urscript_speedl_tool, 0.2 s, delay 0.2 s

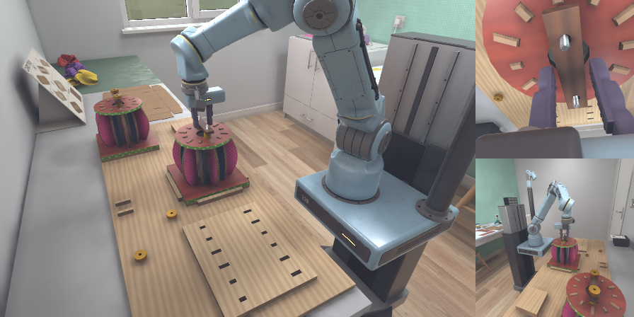R -110 335 727, 0 100 0, 89 0 45, 29. Base. Camera 540, 0 53 85, 100 0 0

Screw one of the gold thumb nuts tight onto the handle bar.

speedl(in_tool([-0.039, -0.032, -0.062, -0.01, -0.01, -0.38]), a=5)
rq_move(152)
set_base([0.000, 0.000, 0.00])
